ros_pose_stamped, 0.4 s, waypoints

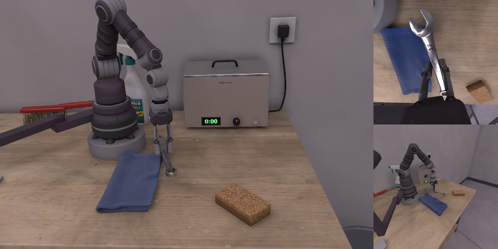R 212 18 69, 0 0 -100, 46 89 0, 17. Camera 871 -451 497, -70 58 -41, 66 75 -5
pose: {position: {x: 0.2117, y: 0.0181, z: 0.0688}, orientation: {x: -0.238, y: -0.971, z: -0.001, w: 0.002}}
gripper: {position: 0.0172}

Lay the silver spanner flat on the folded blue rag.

pose: {position: {x: 0.1998, y: -0.0482, z: 0.0436}, orientation: {x: -0.376, y: -0.927, z: -0.001, w: -0.002}}
gripper: {position: 0.0000}
